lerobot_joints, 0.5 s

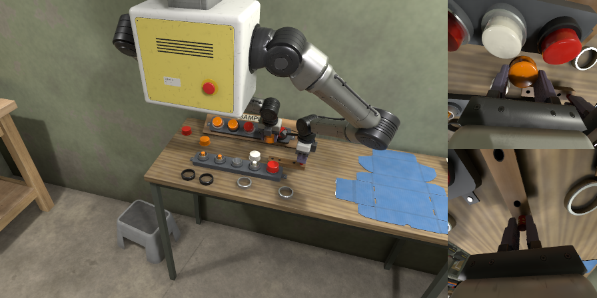R joints 11 55 -58 107 40 -67 -36, 305 -320 51, 0 0 -100, 100 -9 0, 16. L joints 43 -7 -94 73 29 -79 89, 376 -159 85, 26 -1 -97, 0 -100 1, 47. Torso joints 595. Base. Camera -797 -351 914, 75 26 -61, 32 -95 -1
{"right_j1.pos": 10.8, "right_j2.pos": 55.3, "right_j3.pos": -57.5, "right_j4.pos": 106.6, "right_j5.pos": 40.1, "right_j6.pos": -66.5, "right_j7.pos": -35.8, "right_grip.pos": 17, "left_j1.pos": 42.6, "left_j2.pos": -7.3, "left_j3.pos": -94.0, "left_j4.pos": 72.6, "left_j5.pos": 28.7, "left_j6.pos": -78.9, "left_j7.pos": 88.6, "left_grip.pos": 50, "t1.pos": 595.0, "forward.pos": 0.0, "left.pos": 0.0, "turn_left.pos": 0.0}

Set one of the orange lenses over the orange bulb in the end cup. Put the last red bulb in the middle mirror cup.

{"right_j1.pos": 11.4, "right_j2.pos": 54.2, "right_j3.pos": -57.9, "right_j4.pos": 116.8, "right_j5.pos": 37.4, "right_j6.pos": -75.4, "right_j7.pos": -29.0, "right_grip.pos": 10, "left_j1.pos": 43.7, "left_j2.pos": 2.8, "left_j3.pos": -93.6, "left_j4.pos": 94.8, "left_j5.pos": 28.7, "left_j6.pos": -90.0, "left_j7.pos": 94.1, "left_grip.pos": 45, "t1.pos": 594.9, "forward.pos": 0.0, "left.pos": 0.1, "turn_left.pos": 0.0}
